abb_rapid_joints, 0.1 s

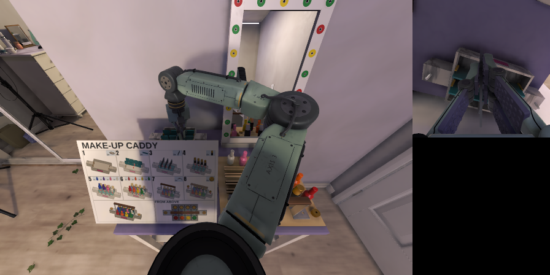R joints 40 109 -85 102 110 -91 45, 696 114 130, -1 0 -100, -31 95 0, 3. Torso joints 600. Base. Camera 238 1 554, 72 0 -70, 1 -100 0
MoveAbsJ [40.1,109.1,-84.9,102.4,110.4,-91.2,45.3], vmax, fine, tool0;
g_MoveTo 2.9;
Set_torso [600.5];
Set_base [0.0,0.0,0.0];

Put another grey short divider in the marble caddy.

MoveAbsJ [32.0,109.9,-87.3,95.8,110.2,-90.7,56.4], vmax, fine, tool0;
g_MoveTo 0.0;
Set_base [-0.1,0.1,0.0];
